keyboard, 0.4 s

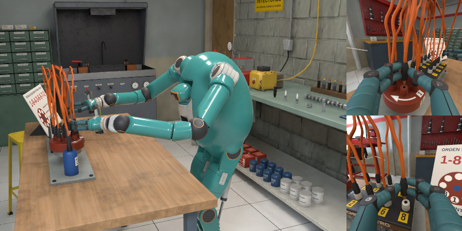R -550 436 1852, -81 11 -57, -58 -2 82, 9, tips 0 -15 144, 12 12 146, -12 12 146. L -420 407 1490, -90 9 42, 42 0 91, 10, tips 0 15 145, 12 -12 146, -12 -12 146. Base. Camera 595, 0 25 97, 100 1 0

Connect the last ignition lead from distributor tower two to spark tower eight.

R> a5 f5 s2 x9 thumb 0 -4 3 index 0 3 2 middle 0 3 2 L> a5 f5 w2 x10 index 0 -1 1
